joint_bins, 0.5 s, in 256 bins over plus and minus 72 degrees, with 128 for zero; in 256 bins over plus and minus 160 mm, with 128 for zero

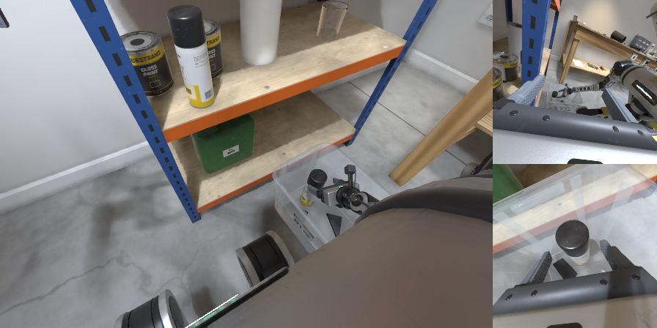R joints -24 26 8 71 -108 8 -42, 320 -475 196, 72 -16 -67, -21 -98 0, 92. L joints 52 29 -15 95 -59 89 -35, 427 92 787, -20 -97 -15, -97 18 14, 110. Torso joints 16. Camera 104 -35 879, 51 -28 -81, -49 -87 0

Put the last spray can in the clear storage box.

96 142 137 173 146 141 111 213 128 128 128 128 128 128 128 255 128
